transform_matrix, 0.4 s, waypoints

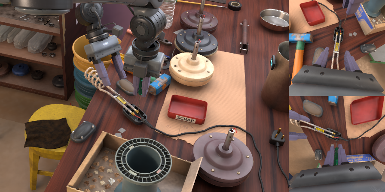R 519 27 131, 0 -1 -100, 100 -3 0, 13. L 420 110 81, 51 -35 -79, -57 -82 0, 50. Camera 642 -720 782, -11 74 -66, 97 23 9
right matrix: 0.033 0.999 0.000 0.519 0.999 -0.033 -0.005 0.027 -0.005 0.000 -1.000 0.131; gripper: 0.013
left matrix: 0.645 -0.571 0.507 0.420 -0.449 -0.821 -0.354 0.110 0.618 0.001 -0.786 0.081; gripper: 0.050

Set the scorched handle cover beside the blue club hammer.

right matrix: 0.034 0.999 0.002 0.520 0.999 -0.034 -0.003 0.027 -0.003 0.002 -1.000 0.125; gripper: 0.000
left matrix: 0.637 -0.574 0.514 0.420 -0.446 -0.819 -0.361 0.108 0.628 0.001 -0.778 0.081
